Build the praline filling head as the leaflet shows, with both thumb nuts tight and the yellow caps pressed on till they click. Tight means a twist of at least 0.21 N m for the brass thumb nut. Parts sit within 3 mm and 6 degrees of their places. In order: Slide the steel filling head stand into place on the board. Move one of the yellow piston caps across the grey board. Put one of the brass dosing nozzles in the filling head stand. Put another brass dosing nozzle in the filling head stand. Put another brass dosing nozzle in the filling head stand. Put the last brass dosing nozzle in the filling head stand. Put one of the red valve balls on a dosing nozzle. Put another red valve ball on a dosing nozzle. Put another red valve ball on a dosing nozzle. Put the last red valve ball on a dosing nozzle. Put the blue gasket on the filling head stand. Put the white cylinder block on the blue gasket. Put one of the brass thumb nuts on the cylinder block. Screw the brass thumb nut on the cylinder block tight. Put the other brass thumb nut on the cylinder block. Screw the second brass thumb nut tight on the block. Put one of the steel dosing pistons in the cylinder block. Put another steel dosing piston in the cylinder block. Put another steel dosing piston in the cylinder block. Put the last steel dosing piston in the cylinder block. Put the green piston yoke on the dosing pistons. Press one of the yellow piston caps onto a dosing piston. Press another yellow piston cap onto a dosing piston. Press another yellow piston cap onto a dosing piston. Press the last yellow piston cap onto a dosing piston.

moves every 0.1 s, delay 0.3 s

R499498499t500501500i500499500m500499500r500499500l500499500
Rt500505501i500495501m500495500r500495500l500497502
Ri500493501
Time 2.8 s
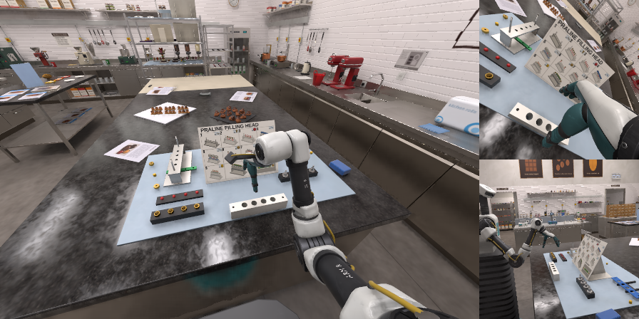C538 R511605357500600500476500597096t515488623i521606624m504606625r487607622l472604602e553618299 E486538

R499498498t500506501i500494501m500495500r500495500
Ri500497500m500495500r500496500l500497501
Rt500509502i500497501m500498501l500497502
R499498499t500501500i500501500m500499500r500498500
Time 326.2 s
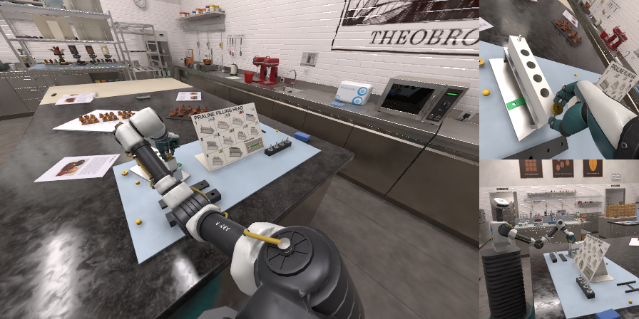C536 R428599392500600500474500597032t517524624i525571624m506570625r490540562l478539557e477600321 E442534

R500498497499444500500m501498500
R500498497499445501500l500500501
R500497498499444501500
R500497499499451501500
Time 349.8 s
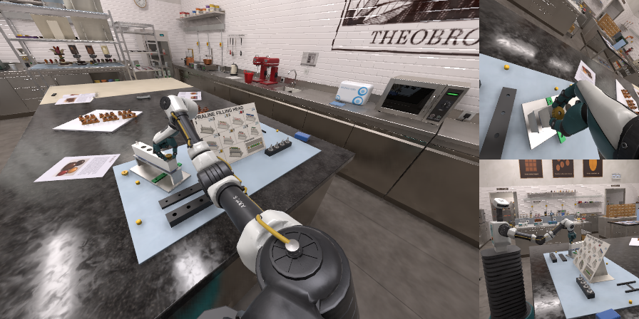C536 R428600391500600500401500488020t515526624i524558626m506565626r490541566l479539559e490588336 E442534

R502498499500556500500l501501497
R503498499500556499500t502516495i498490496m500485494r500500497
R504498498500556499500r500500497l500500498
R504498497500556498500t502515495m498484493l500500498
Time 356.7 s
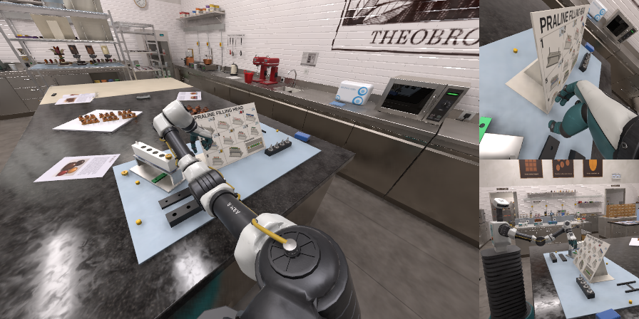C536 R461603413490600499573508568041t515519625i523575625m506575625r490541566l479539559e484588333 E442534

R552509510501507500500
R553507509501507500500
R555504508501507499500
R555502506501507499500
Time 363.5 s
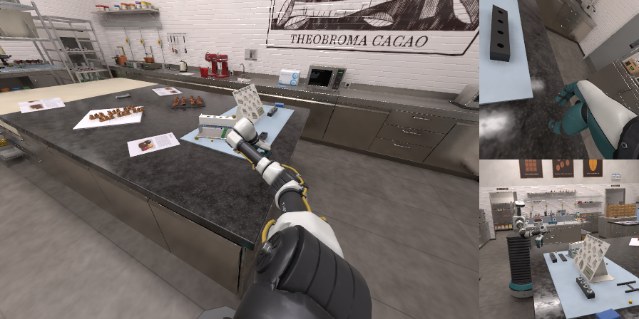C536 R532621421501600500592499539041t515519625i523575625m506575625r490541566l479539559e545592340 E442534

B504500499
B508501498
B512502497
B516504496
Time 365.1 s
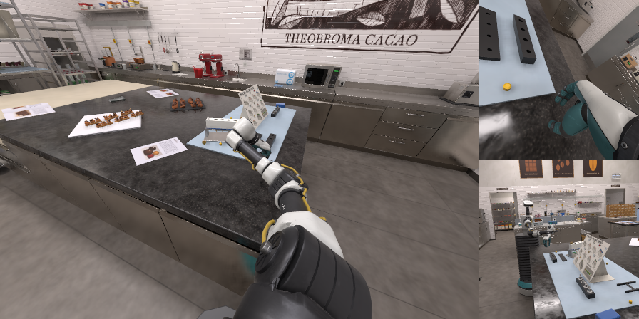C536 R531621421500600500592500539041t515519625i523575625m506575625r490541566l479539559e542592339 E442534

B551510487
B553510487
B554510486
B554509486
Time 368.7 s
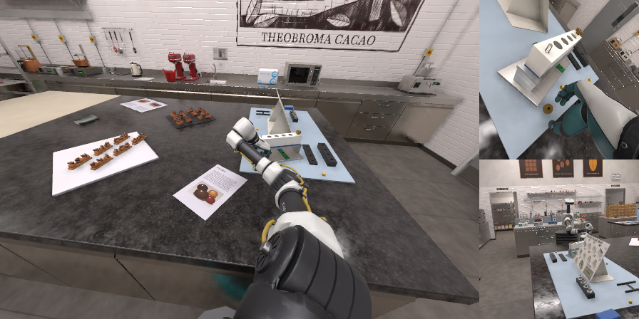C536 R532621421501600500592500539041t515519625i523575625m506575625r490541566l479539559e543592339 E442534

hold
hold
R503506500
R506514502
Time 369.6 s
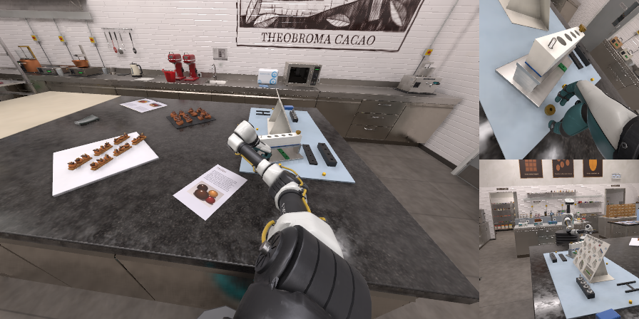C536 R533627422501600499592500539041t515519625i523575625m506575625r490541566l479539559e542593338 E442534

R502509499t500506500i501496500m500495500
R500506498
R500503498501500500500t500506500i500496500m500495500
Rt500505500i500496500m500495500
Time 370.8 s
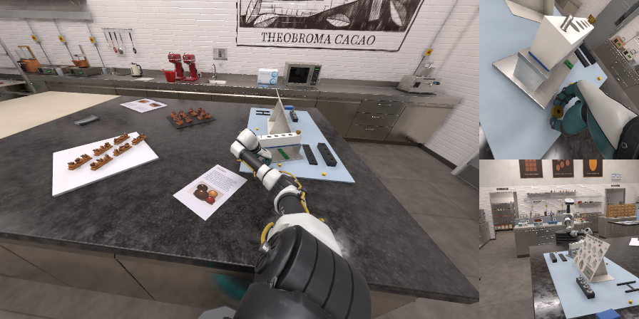C536 R535635424500600500592500540025t515525624i524565626m506566626r490541566l479539559e542596337 E442534

Rt501510498i499497498m500494498r500500497l500500497
hold
Rt500510498i499495498m500495498r500500497l501500497
R499498498t500512497i499494498m500494497r500500497l501501498
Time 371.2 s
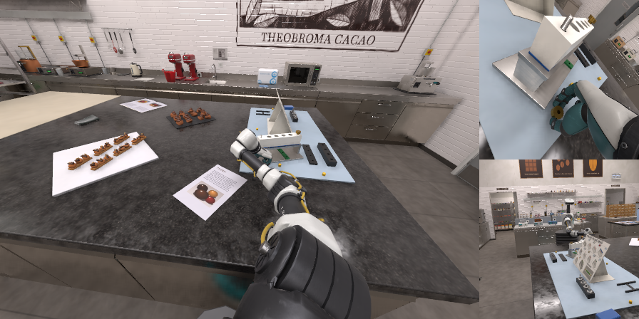C536 R535635424500600500592500540022t515526624i524562625m506564625r490541565l479539559e542596337 E442534

Rt501513497l501501498
Rt501514496i499493498m499492497r500500497l500500498
Rt501515496l500500498
Rr500501497l500500498
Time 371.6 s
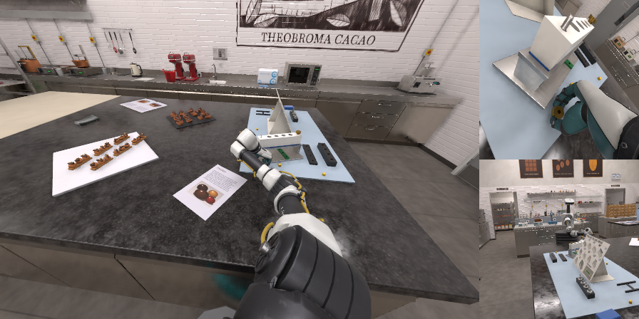C536 R535635424500600500592500540020t515527624i524561625m506564625r490541561l479540555e541596337 E442534

R501492498t501515496l500501498
R501483498t501516496
R501470498500499500500i499493498m500491497r499501498l500501499
R500459498l500501499
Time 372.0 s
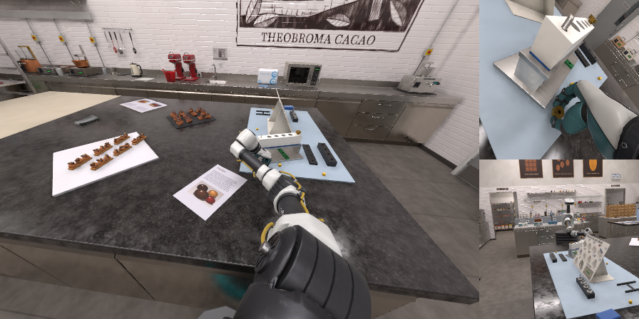C536 R535635424500600500592500540020t515528624i524561625m506564625r490541558l479540553e541596337 E442534

R499449499500497500500t501516495r499501499
R499443500500495501500t501518495i498492498m500490496
R499439502500492500500t501519494i498492497r500501500
R499439503500489500500m500489495
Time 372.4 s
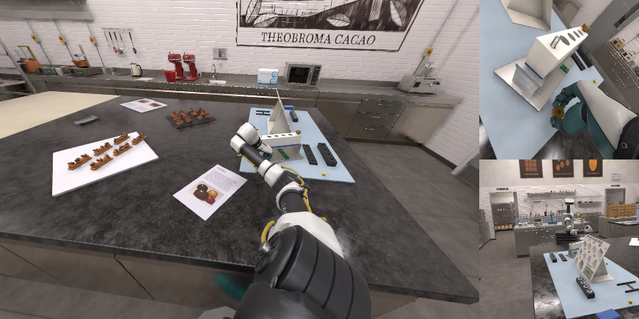C536 R535623424500600500591500541019t515528624i524560625m506564625r490542556l478542551e544590340 E442534

R497444504500486500500t502519494
R496450506500482500500
R495460507500480500500
R496469507500479500500
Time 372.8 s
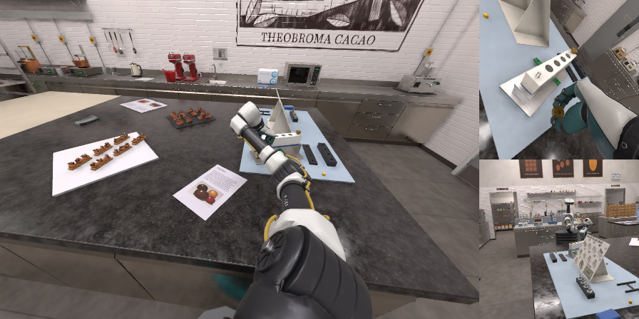C536 R534599426500600500586500552019t514528624i523560625m506564625r490543556l478542551e542582343 E442534

R496477507501480500500
R496482508501479500500
R496486508501479500500
R496490507500479500500
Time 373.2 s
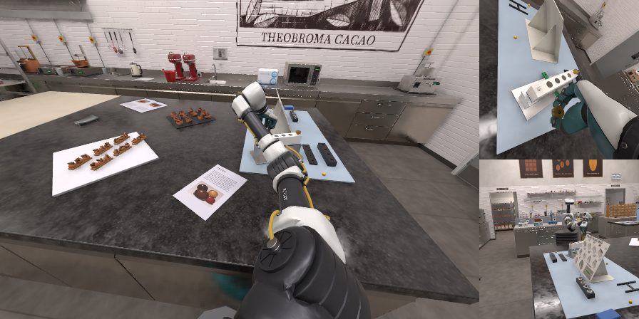C536 R533585429500600499568500573019t515528624i523560625m506564625r490543556l478542551e541577345 E442534

R496493507500480500500
R495496507500480501500
R496497507501480501500
R496498507501479501500
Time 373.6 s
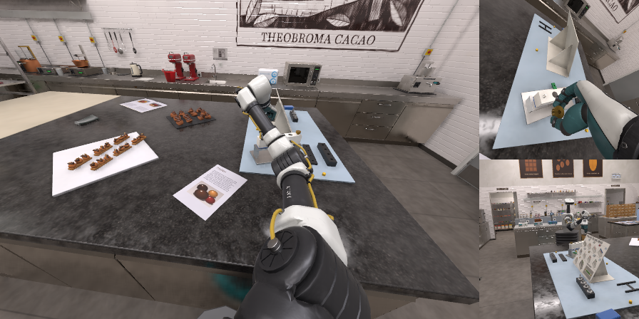C536 R531581433500600500545500590019t515528624i523560625m506564625r490543556l478542551e544573345 E442534

R496497507501479500500
R495497508501479500500
R495498508501480500500
R495500507500480500500
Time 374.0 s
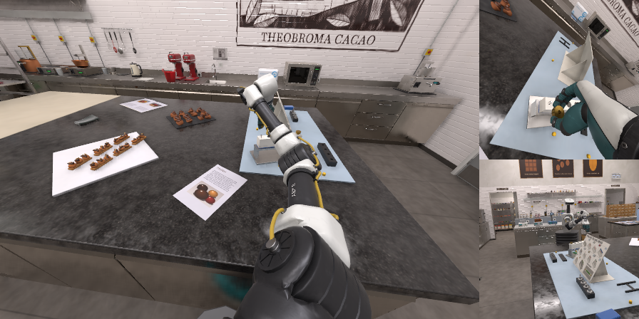C536 R529580436500600500517500598019t515528624i523560625m506564625r490543556l478542551e547570344 E442534

R496501507500479500500
R496503507500479500500
R496506506501481500500
R496510505501483500500
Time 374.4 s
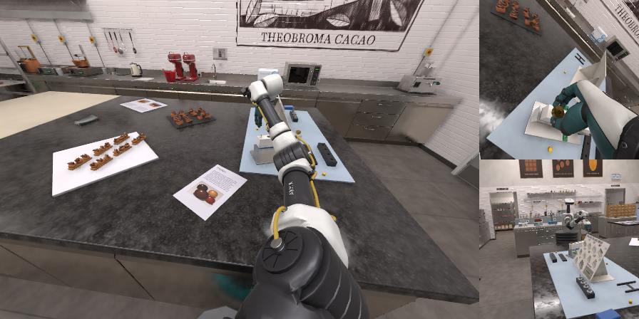C536 R527580440500600500489500599019t515528624i523560625m506564625r490543556l478542551e540570346 E442534

R497514503500486500500
R497518501500491500500
R499515498501495500500
R501508497501498500500
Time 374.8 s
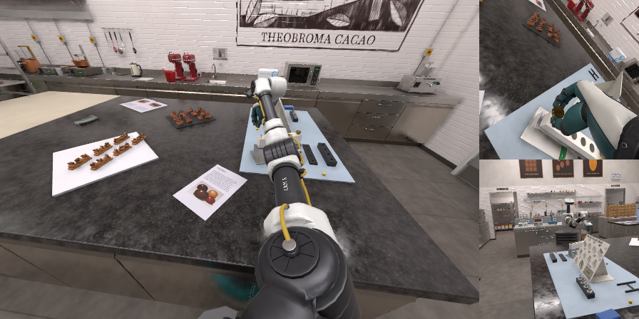C536 R526584444499600500464500593019t515528624i523560625m506564625r490543556l478542551e532566348 E442534

hold
hold
hold
Rt501519494i499493498
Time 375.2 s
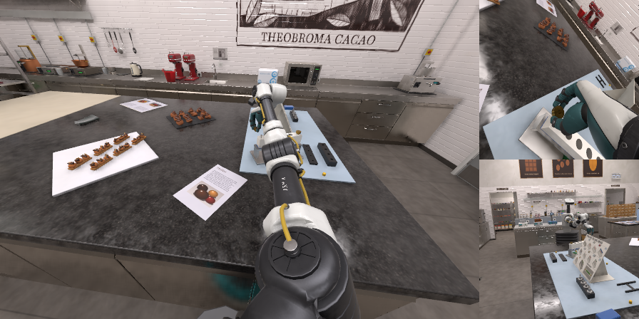C536 R526589445499600500458500591019t515528624i523560625m506564625r490543556l478542551e533567348 E442534

R500498496
R500498495
hold
hold
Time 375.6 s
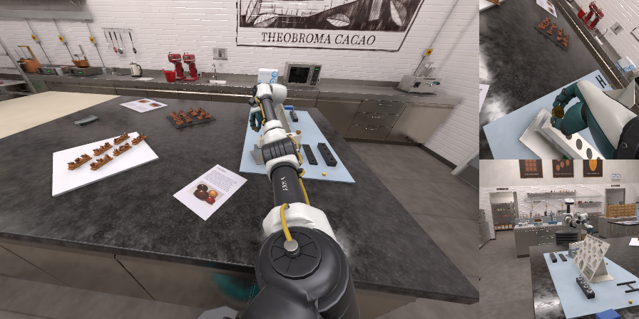C536 R526589445499600500458500591019t515528624i524560625m506564625r490543556l478542551e533567348 E442534

hold
hold
B500494497
B500486493
B500481490
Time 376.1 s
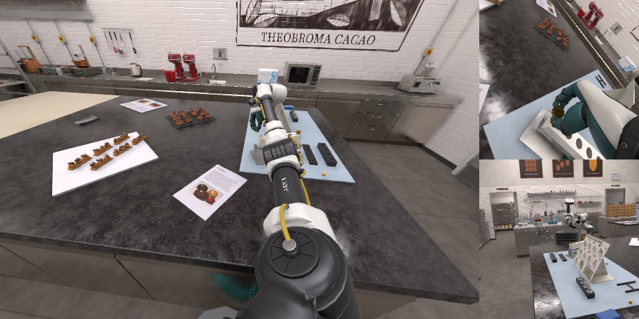C536 R526589445499600500458500591019t515528624i524560625m506564625r490543556l478542551e534567348 E442534

R503502500 B500483491
hold
hold
hold
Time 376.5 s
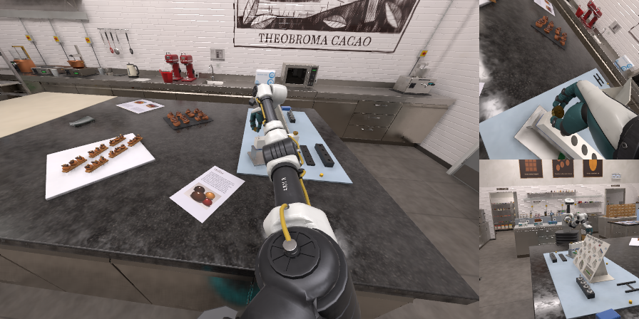C536 R526589445499600500458500591019t515528624i524560625m506564625r490543556l478542551e535567349 E442534

hold
hold
hold
hold
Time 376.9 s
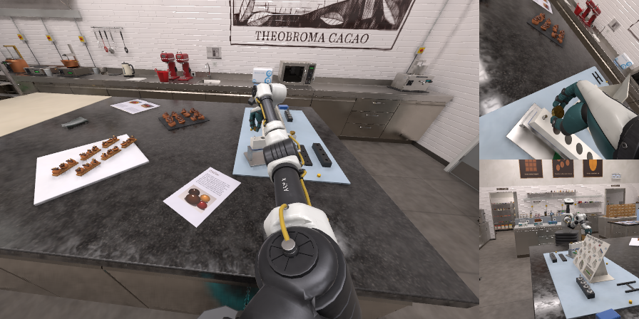C536 R525588444499600500458499591019t515528624i524560625m506564625r490543556l478542551e535568348 E442534

hold
hold
hold
R500495495500497500500
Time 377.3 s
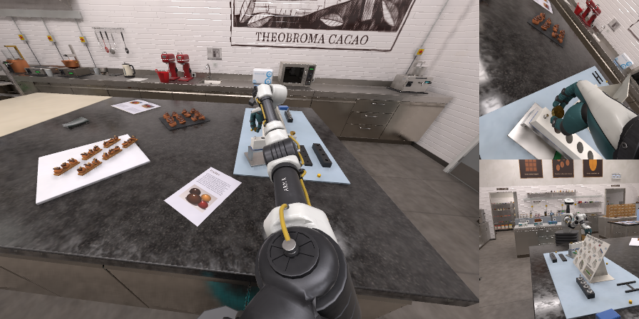C536 R526590444499600500458500591019t515528624i524560625m506564625r490543556l478542551e534568347 E442534

R500493495500493500500
R499494494500489500500
R499498493501486499500
R499503493501486499500
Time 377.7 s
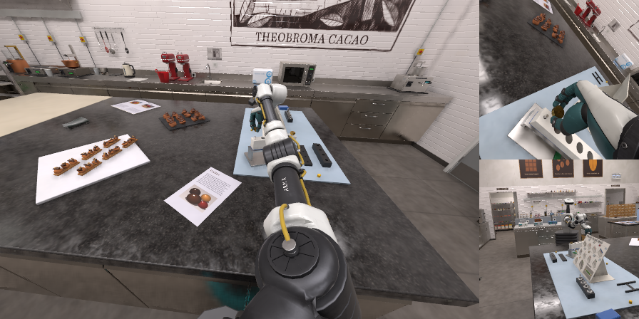C536 R526589444499600500455500589019t515528624i524560625m506564625r490543556l478542551e533566348 E442534

R499507493500488499500
R499510494500492500500
R499510494500496500500
R500507495
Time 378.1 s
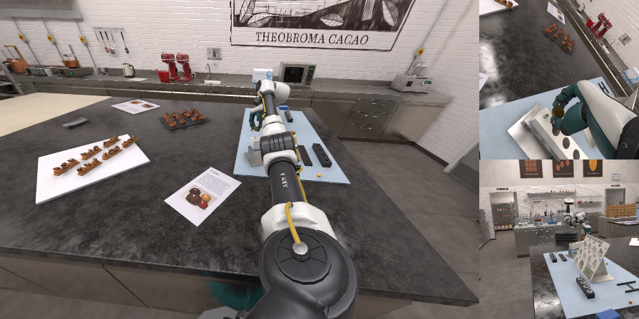C536 R525589443500600500440500580019t515528624i524560625m506564625r490543556l478542551e529559349 E442534

hold
hold
hold
hold
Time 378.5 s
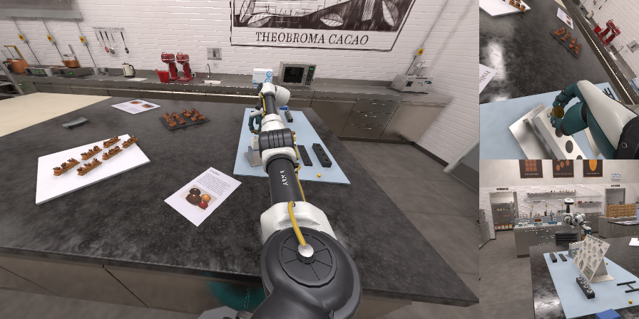C536 R525593443500600500436500577019t515528624i524560625m506564625r490543556l478542551e529559349 E442534

R500503495501502500500
R500507494501503500500
R500510493500503500500
R499509494
R498508495
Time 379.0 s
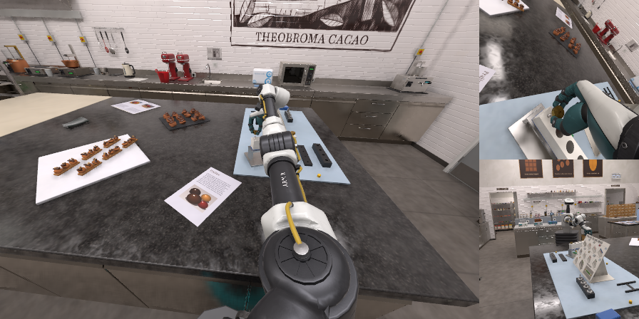C536 R525595443501600500437500578019t515528624i524560625m506564625r490543556l478542551e534565348 E442534

R499506496
R500502496
R500500496
hold
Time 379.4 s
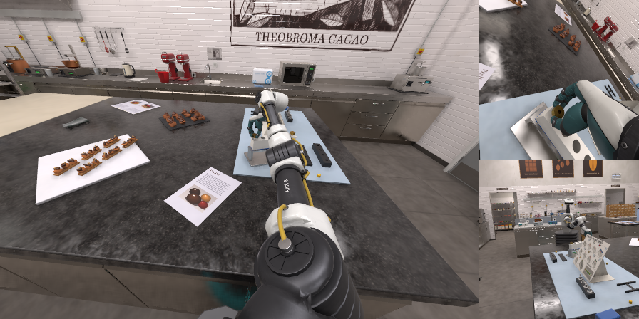C536 R525599443500600500439500579019t515528624i524560625m506564625r490543556l478542551e537569347 E442534

hold
R501498496500508500500
R501498496500516500500
R501498495500519500500
R501498495500519500500
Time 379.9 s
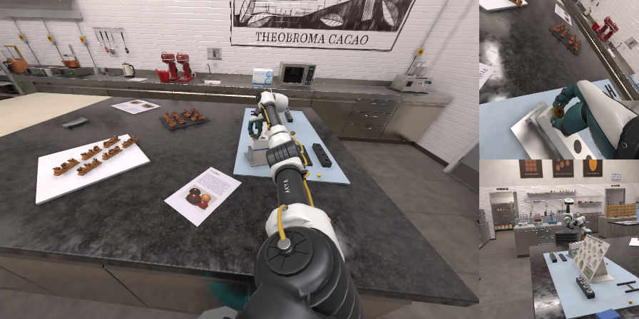C536 R525599443500600500438500579019t515528624i524560625m506564625r490543556l478542551e537569347 E442534

R501498496500520500500
R501498496500526500500
R501498496500535500500
R501499496500542500500
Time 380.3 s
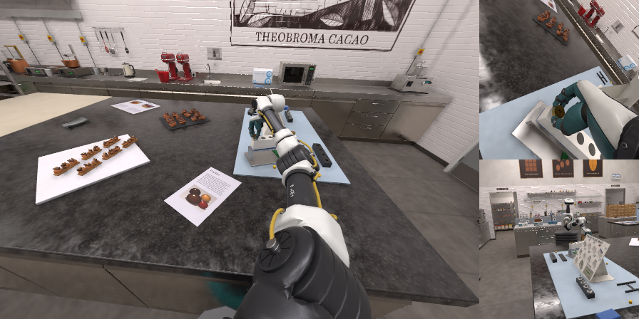C536 R525599442500600500458500591019t513529623i524560625m506565625r490543556l478542551e547572344 E442534

R501499496500546500500t503518495m499486495
R502499495500548500500
R501499495499544500500
R501499495499539499500
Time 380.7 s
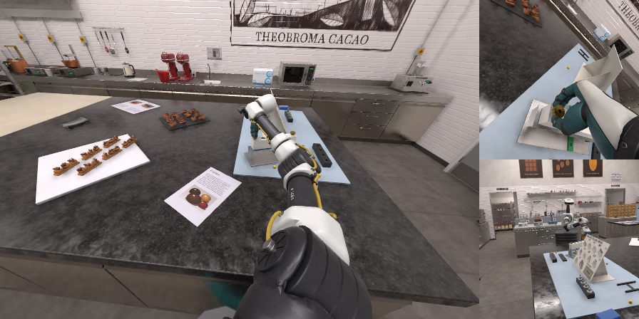C536 R525599443500600500500500600019t513530623i524561625m506566625r490543556l478542551e546576343 E442534

R501499494499536499500
R500498493499526499500
R500498493499513499500
hold
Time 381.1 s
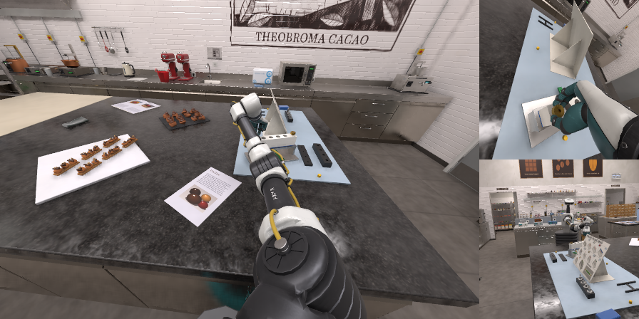C536 R525599443499600501561500579019t516530624i524562625m505565625r490543556l478542551e519577346 E442534

Rt499516494i498489497m500486494
hold
Rt499511496i498492498m500490496
R500499494499499500500t500503499i499498499m500497499
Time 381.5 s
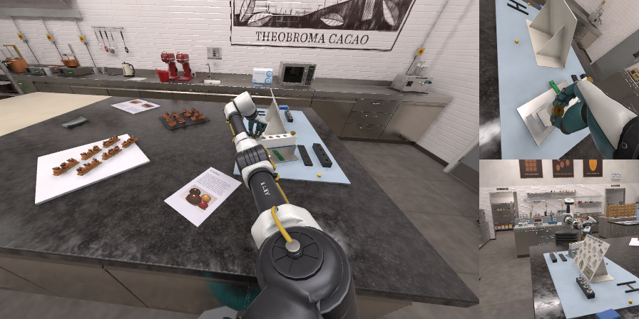C536 R525599443500600501574499567019t517531624i524563626m505566626r490543556l478542551e514574347 E442534

R500499494499495500500t500499500i500501500m500501500
R501499494499483500500t500497501i500503500m500503500
R501499495499471500500t500495501i500504500m500503500
R501499496499463500500t500496500
R501498497499458500500t500498500
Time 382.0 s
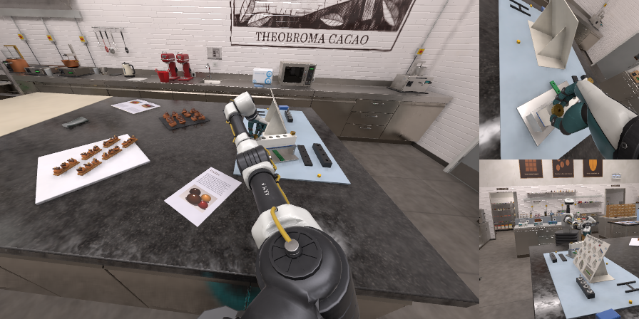C536 R525599443500600501571499570022t517530624i525566626m506568626r490543556l478542551e515574347 E442534

R500498497500454500500
R499497497500453501500
R499496497500454501500t499500500i499501500r500499502l500499502
R499496497500460501500m500499500r500498503l500498504
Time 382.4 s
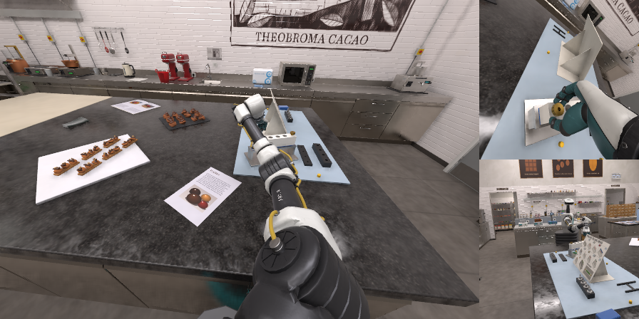C536 R525600442501600500519500598029t517525624i525569626m506570626r490543556l478542551e540579344 E442534

R500497498501469501500
R500498498500476501500r500500502
R500498498500478501500m500499499
R499498497500479500500t499504500i500493499m501494499r500499507l501499505
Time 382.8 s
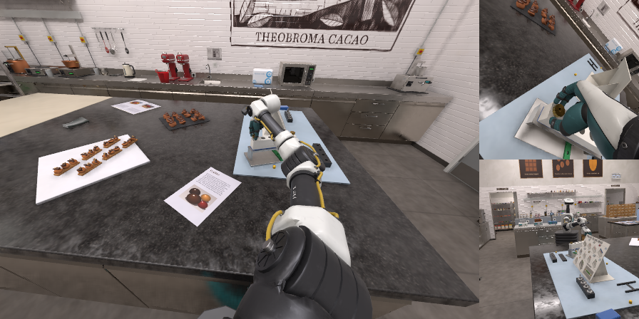C536 R525599442501600500466500594030t516525624i524570626m506570626r490541559l478540554e549572343 E442534

R501499497501484500500i500492499
R501499497500491500500t499504500m500495500
R502499497500498500500t500499500i500495500m500501500
R501499496500503499500t500503499i499498499m500498499
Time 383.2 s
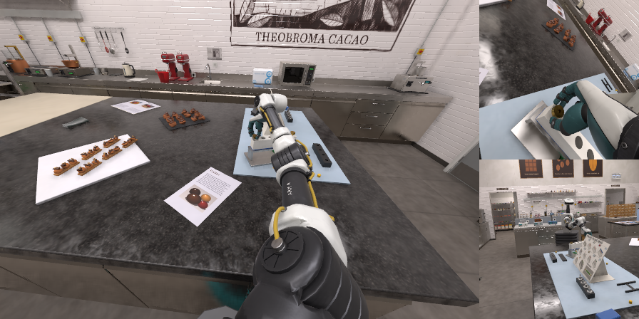C536 R525599443500600500443500582024t516527624i524566626m506567625r490540564l478539558e542571346 E442534

R502499496501511499500t500512497i499496499m500494498r500500498l500501498
R502498496500517500500t501520494i498493497m499490496r500500497l501500497
R502498496500521500500t502521493i498491497m499489496r500500497l501501497
R501498497500521500500t501519494i498490497r500500497l501501497
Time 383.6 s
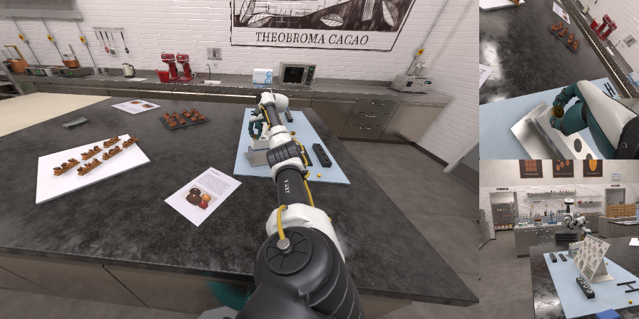C536 R525599443500600500444500583021t516528624i524563625m506565625r490540566l478539559e541571346 E442534

R501498497500523500500r500500497
R501498497500530501500r500500497l500500498
R502498497500539500500r500500497l500500498
R502499497500545500500
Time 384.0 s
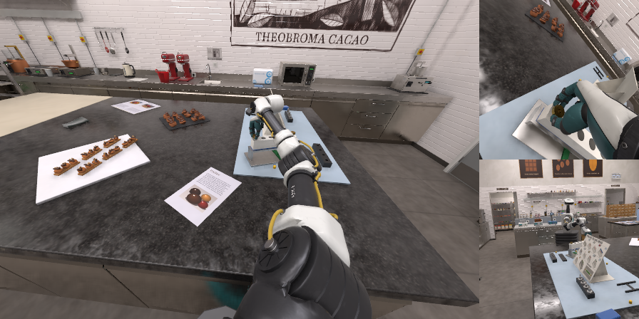C536 R525599443500600500469500595019t516530624i523562625m506565625r490540562l479540555e549573343 E442534

R502499497500547500500t500518494r500501497l500501498
R502498496500545499500
R502498496500540499500
R502498495499535499500t499518494r500501499l500501499
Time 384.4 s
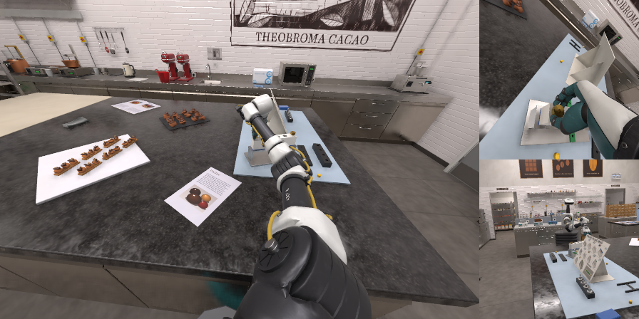C536 R525599443499600500526500596019t517530624i524563625m506565625r490540558l478540553e538580345 E442534

R502498495499530499500t499514496i499492498m500492497
R502498495499518499500t499505499i500497499m500497499
R501498494500503499500t500499500i500501500m500501500r500499500l500499501
R503498495500486500500t500497500i499503500m500503500
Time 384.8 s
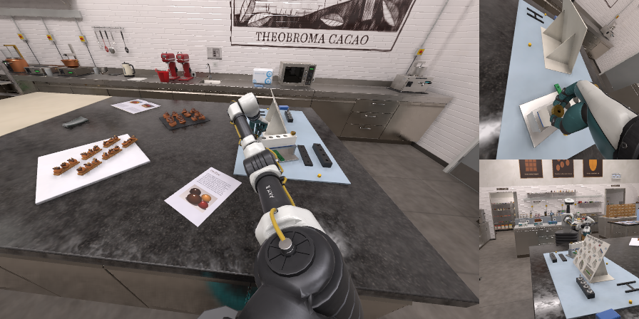C536 R526599443499600500569500572019t517530624i524563625m506565625r490542557l478542551e516575347 E442534

R503499495500474500500t500496500i499503500m500503500
R502499496500466500500
R501499497500459500500t500499500m500501500
R500498498500454500500
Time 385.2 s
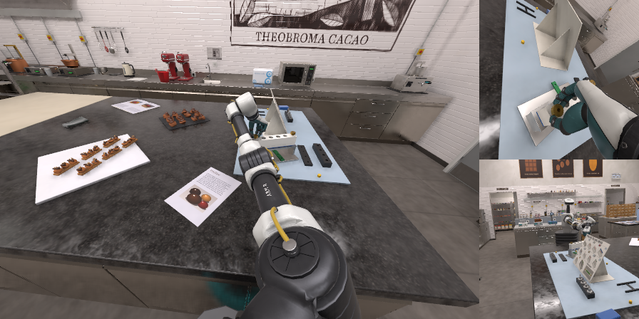C536 R526599443500600500561500579026t517527624i524567626m506569626r490541557l478541552e521578347 E442534

R499497498500452500500i500499499
R498497497500452501500
R498496497500458501500
R499496497501467501500
